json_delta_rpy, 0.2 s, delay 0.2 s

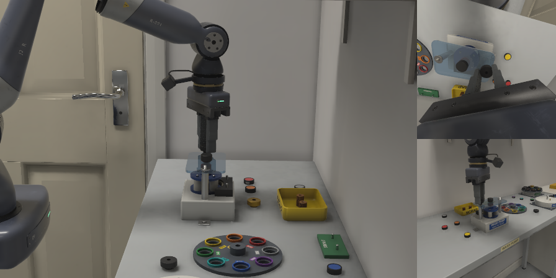R 518 114 976, -1 0 -100, -45 89 0, 27. Camera 499 -1178 1340, 2 96 -26, 100 -1 1

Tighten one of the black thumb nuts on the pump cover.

{"arm": {"position": {"x": 0.3, "y": 0.3, "z": -0.1}, "rotation": {"roll": 0.0, "pitch": 0.1, "yaw": 22.4}, "grip": 0.38}}
